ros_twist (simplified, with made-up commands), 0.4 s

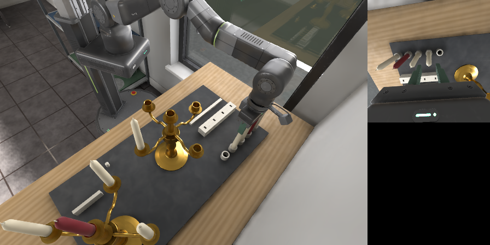R 752 -316 189, 0 1 -100, -45 -89 0, 36. Camera 649 -738 742, -16 54 -83, 94 33 4

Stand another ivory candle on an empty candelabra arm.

twist: {linear: {x: -0.003, y: 0.002, z: -0.058}, angular: {x: -0.03, y: 0.00, z: 0.00}}
gripper: {position: 0.036}
